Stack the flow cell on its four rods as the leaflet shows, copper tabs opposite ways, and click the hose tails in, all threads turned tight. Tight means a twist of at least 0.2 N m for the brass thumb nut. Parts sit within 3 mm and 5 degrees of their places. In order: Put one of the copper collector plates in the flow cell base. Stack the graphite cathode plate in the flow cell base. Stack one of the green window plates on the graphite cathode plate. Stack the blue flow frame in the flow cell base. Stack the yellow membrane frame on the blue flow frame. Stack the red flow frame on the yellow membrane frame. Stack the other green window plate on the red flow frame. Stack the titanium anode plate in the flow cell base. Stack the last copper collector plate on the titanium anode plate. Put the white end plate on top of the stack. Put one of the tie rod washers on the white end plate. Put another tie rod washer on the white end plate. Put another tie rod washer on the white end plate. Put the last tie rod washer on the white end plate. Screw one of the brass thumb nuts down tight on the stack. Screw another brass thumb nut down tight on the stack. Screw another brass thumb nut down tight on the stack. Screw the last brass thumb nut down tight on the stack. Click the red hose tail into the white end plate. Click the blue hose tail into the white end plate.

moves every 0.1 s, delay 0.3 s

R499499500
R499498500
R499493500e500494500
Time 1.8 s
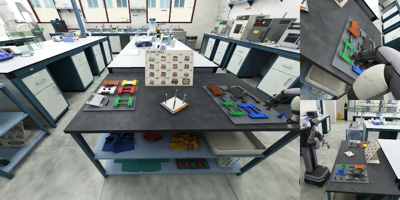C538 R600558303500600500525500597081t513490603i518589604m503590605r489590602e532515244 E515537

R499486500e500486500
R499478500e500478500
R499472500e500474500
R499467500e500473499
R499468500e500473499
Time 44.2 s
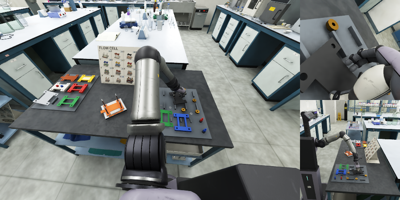C549 R553641377499600500598501518049t513510604i520572606m505571606r492534556e499545328 E414549

Rm500496499r500500498
Rt501507499i500495500m500495500
Rt501508499r500501498
Rt501509499i500496500m500494500
R499501499t501510499m500494499r500501498
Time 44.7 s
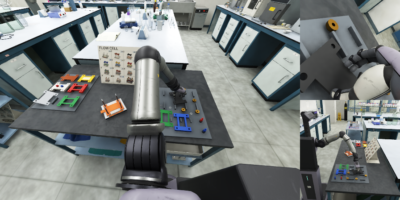C549 R553641378499600500598501519042t512513604i520567605m505569605r492534553e499545329 E414549

Rt501511499i500496500r500501498
Rt501513498i500495500m500493499
hold
R499496499t501515497i499494499m500492498r500500498
R498486499
R491477499500497500500
R481473498500491500500
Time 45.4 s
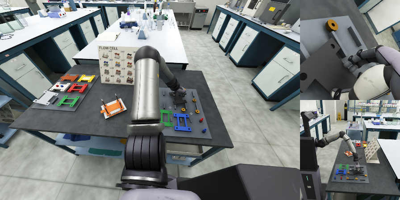C549 R553641378500600500598500519041t513513604i520566606m505568605r492536549e499545329 E414549

R468476498500484500500e480477486
R457481498500480500500
R450485498500477500500
R447488497500476500500t502516497i500493499m499491498r500501499
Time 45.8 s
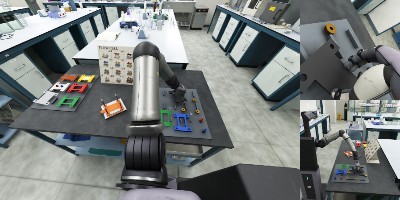C549 R551636377499600500598501522041t512514604i520566605m506568605r492535548e497540326 E414549

R447488496500475500500
R446488495500475500500
R446488494500475500500
R446488493500475500500
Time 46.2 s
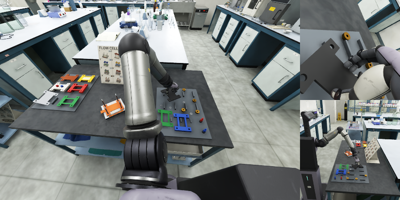C549 R536630377500600500589500545041t512514604i520566605m506568605r492536548e488533320 E414549

R446489492500475500500
R446489492500475500500
R446488491500475500500
R446488490500475501500
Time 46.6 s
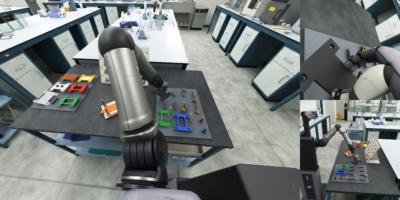C549 R518627375500600500572500569041t512514604i520566605m505568605r492536547e479528313 E414549

R446488489500475501500
R446488489500475500500
R447488489500476500500
R447488488499476500500e501488481
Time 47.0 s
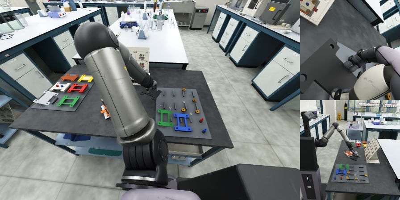C549 R500623373500600500550500587041t512514604i520566605m505568605r492536547e471524305 E414549

R447489487499475500500e505488483
R448490486500475500500e505490485
R448493485500475501500e502493487
R448496485500475501500e500495490
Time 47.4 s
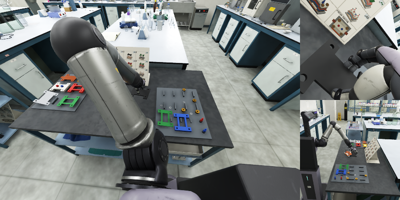C549 R482619369500600500523500597041t512514604i520566605m505568605r492536547e468520297 E414549

R448498484500475500500e498497493
R449499483500475500500
R450499482500475500500
R450499482500475501500
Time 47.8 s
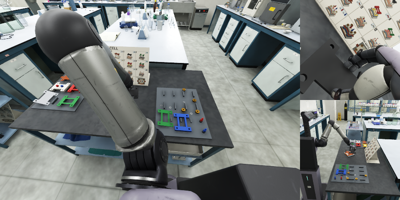C549 R465617365500600500494500600041t512514604i520566605m505568605r492536547e468517292 E414549

R454502483500477501500
R462508485500481501500
R473511489500487500500
R485508494500492500500
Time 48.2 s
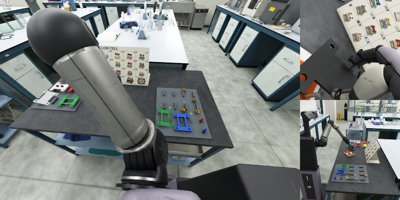C549 R448617359501600500465500594041t512514604i520566605m505568605r492536547e467517290 E414549

hold
hold
hold
hold
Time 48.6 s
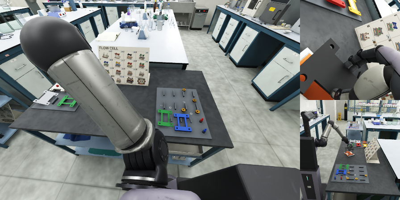C549 R437620356501600500449500586041t512514604i520566605m505568605r492536547e463520290 E414549

hold
R501503499500502501500
R501506499500503502500
hold
hold
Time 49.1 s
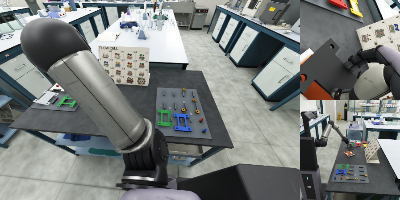C549 R437620355500600500448500586041t512514604i520566605m505568605r492536547e463520290 E414549

hold
hold
hold
hold
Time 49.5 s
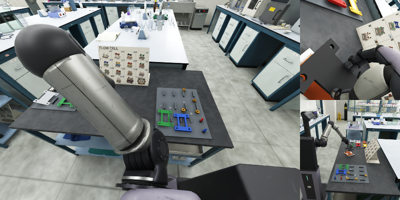C549 R437622355499600500450499587041t512514604i520566605m505568605r492536547e460522289 E414549

hold
R500500500
R500501500
R500501500
R500501500
R500501499
R500501499
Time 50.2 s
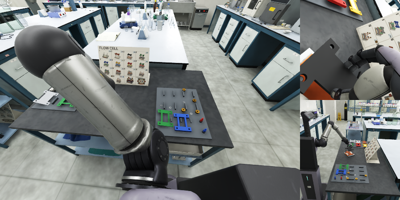C549 R437622356499600500450499587041t512514604i520566605m505568605r492536547e460522289 E414549

R500502499
hold
hold
hold
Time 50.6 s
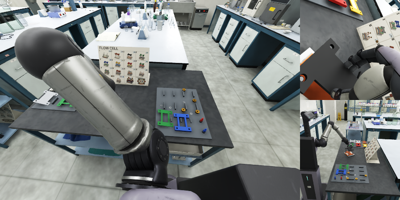C549 R437623356498600500450499587041t512514604i520566605m505568605r492536547e459523290 E414549

hold
R500506499e494506501
R500513499e487513501
R500518499e482517502
R500520499501500500500e481519502
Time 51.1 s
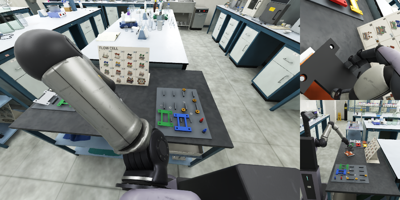C549 R437624356498600500450499587041t512514604i520566605m505568605r492536547e458523290 E414549

R500520499
R501520499
R499520500i500499500
R498520501
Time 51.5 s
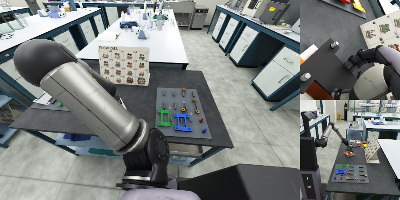C549 R437629356499600500450499587040t512514604i520564605m505568605r492536547e453528290 E414549

R498518501
R498512501
hold
hold
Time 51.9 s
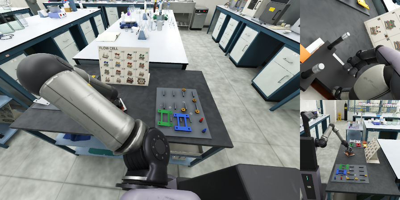C549 R437636356499600500450499587031t513517604i520560604m505560603r492536547e447534291 E414549

hold
R500500500500500500500
hold
hold
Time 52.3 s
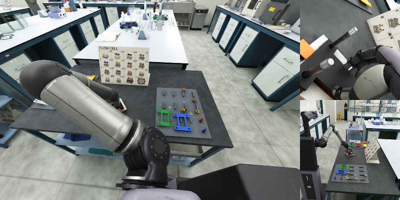C549 R437639355499600500450499587030t513517604i520560604m505560603r492536547e445537291 E414549

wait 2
R499499501
R499497501t501510498i500501500m500501500r500500501
R499495501t500504499i500502500m501502501r500499504
R499493501501500501500t500499501i500503501m501503502r500498506
R499493500t499492501i500506501m501506502r500499505
Rt499486501i500510501m500510501r500499505
Rt500489500
hold
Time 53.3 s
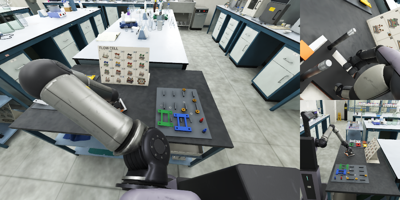C549 R437638355499600500450499587028t513521603i520561605m505561604r492535550e446536291 E414549

R501499499
Rm500501500
hold
hold
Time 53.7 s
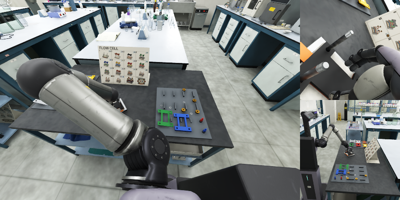C549 R437637355498600501451498587050t513508604i520571606m505571605r492534555e446536290 E414549

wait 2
R500483499t500503500m500499500
R502467500500501500500t500508500i500497500m500496500
R509456502500504500500t500503500i500500499m500499500e536460497
R518457506500509500500t500508500i500496500m500496500r500500499
R528469510499515499500t500498500i500499500m500499500r500499501
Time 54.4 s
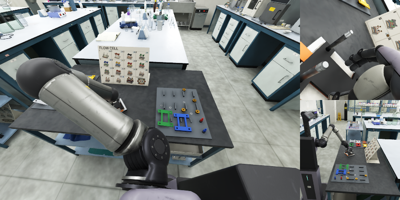C549 R437636355498600501451498587051t513507604i520571606m505571605r492534555e447535290 E414549

R535482513499519499500
R540492514499522499500
R543497513499524499500t500498500
R545498512499525499500
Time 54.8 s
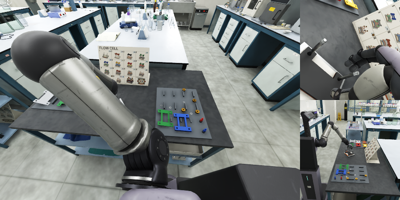C549 R442623357498600501458499591042t513514604i520568605m505568605r492534555e458523289 E414549

R546499511499525500500
R546499510499524500500
R547500508498524500500
R547500506498524500500
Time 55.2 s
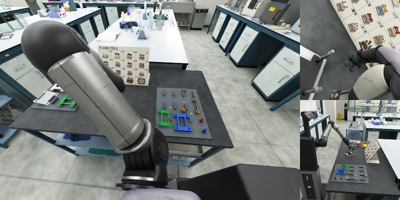C549 R456621362499600499483501599045t513511604i520568605m505568605r492533556e463521291 E414549

R547501505498524500500
R547503503499524499500
R546504502499524499500
R546505500499524500500
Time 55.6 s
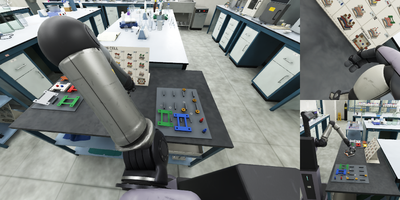C549 R471621365498600497512503599045t513511604i520568605m505568605r492533556e467520295 E414549

R546505499499525500500
R546505497499525500500e510504514
R546505496499524500500e511504514
R545505495499524501500e512504514
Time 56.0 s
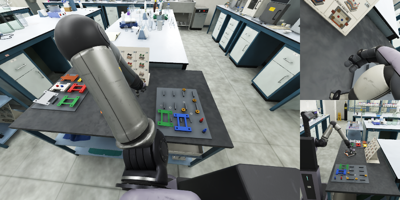C549 R487622366497600496539504592045t513511604i520568605m505568605r492533556e470520299 E414549

R545505493499524501500
R544505492499524501500
R543505491499524500500
R542505490499524500500
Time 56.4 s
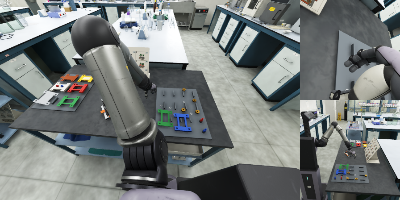C549 R502624366495600496563506577045t513511604i520568605m505568605r492533556e474521304 E414549

R541505489499524501500
R541505487499524501500
R540505486499524501500e518506512
R537504486499524501500e516506512
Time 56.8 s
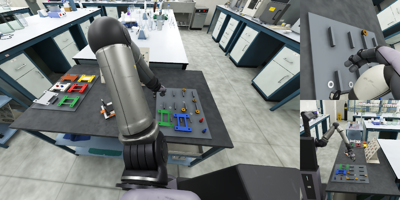C549 R517626363493600496582508557045t513511604i520568605m505568605r492533556e480523308 E414549

R534504486500524501500
R534505485500524501500
R535505484500524501500
R534505484500522501500
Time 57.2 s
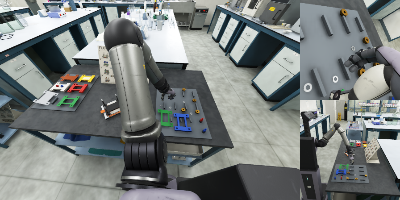C549 R530628359490600497594510532045t513511604i520568605m505568605r492533556e486524312 E414549

R531504485499519501500
R521503489500512500500
R510501494500506500500
hold
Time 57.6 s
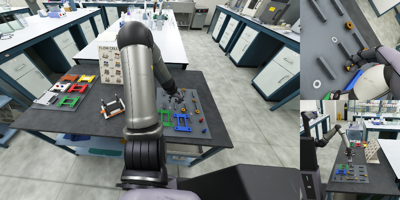C549 R542630354488599500599512505045t513511604i520568605m505568605r492533556e493526315 E414549

hold
hold
B503503500
B513510499
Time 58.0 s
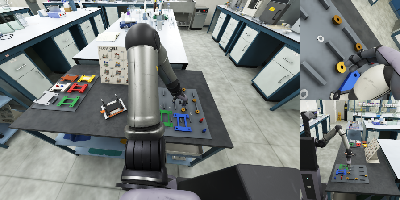C549 R547631352488599501599512494045t513511604i520568605m505568605r492533556e496527316 E414549

B526519498
B536526497
R496497497 B540530497
B539529497
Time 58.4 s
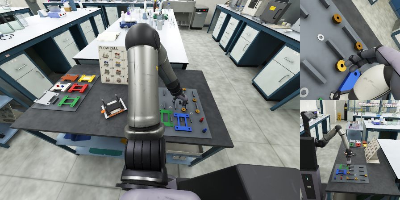C550 R547632351487599501599513494045t513511604i520568605m505568605r492533556e495527315 E414549

B532523498
B521515498
hold
hold
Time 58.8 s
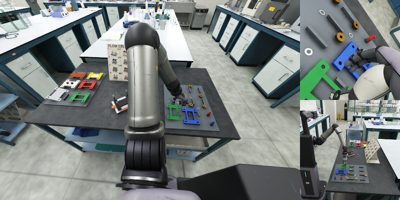C549 R548631352488599501599512494045t513511604i520568605m505568605r492533556e497527317 E414549

hold
hold
hold
hold
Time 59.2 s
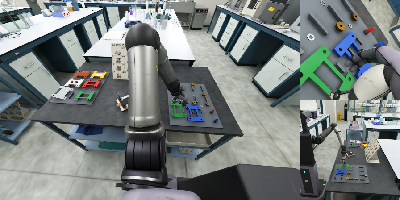C549 R548631352488599501599512494045t513511604i520568605m505568605r492533556e497527317 E414549

hold
hold
R504508505
R508517510
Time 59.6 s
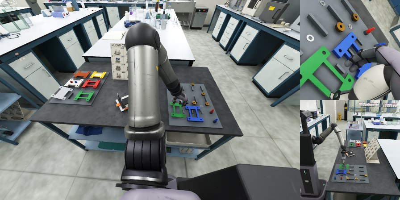C549 R548631352488599501599512494045t513511604i520568605m505568605r492533556e496527317 E414549

R509523512
R506523510
R502521505
R499519502e497518512
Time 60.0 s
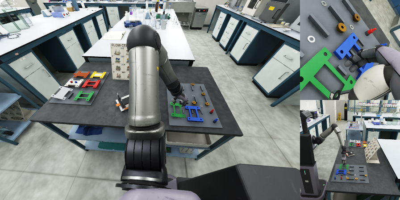C549 R549633353488599501599512494045t513511604i520568605m505568605r492533556e497529319 E414549

R499513500
hold
hold
hold
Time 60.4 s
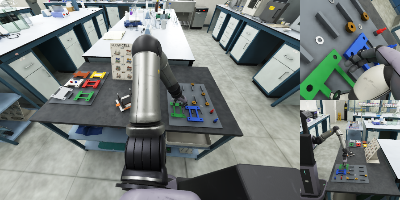C549 R550641356488599501599512494045t513511604i520568605m505568605r492533556e498536323 E414549

hold
R498500499
R498502499
hold
R499502499
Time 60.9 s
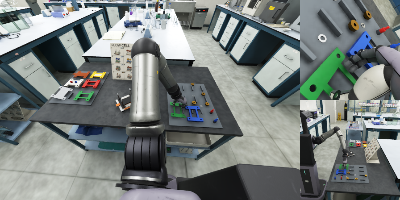C549 R550643356488599501599512494045t513511604i520568605m505568605r492533556e498537325 E414549

R499502499
R499502499
hold
R499501499
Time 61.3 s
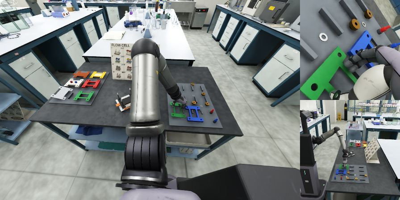C549 R550644356488599501599512494045t513511604i520568605m505568605r492533556e497538325 E414549

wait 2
R499502499
R499503499
Rm500501501
hold
R498503499
hold
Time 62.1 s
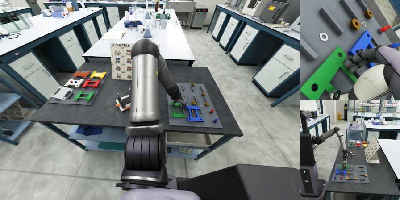C549 R550644356488599501599512494045t513511604i520568605m505567604r492533556e497539325 E414549

Rm500502502
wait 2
R498504499t500503500i500499500m500500501
R498505499t500509500i500496500m500497500r500501498
Rt501515498i500493499m500494499r500500497
Rt501515498i500493499m500493499
Rr500500498
Rr500500498
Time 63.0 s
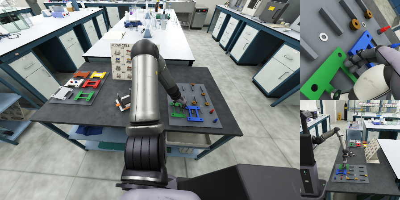C549 R550644356489599501599511494042t513512604i520567605m505567605r492533556e497539326 E414549

R499504499499500501500r500500498
Rr500500498
hold
Rr500500498
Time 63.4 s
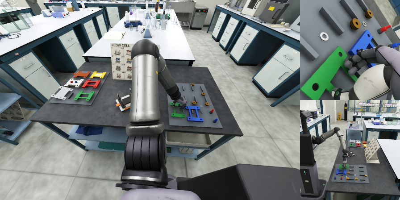C549 R550644357488599501599512494037t513514604i520567605m505560604r492534552e497539326 E414549

hold
hold
R500500500500500500500r500501498
hold
hold
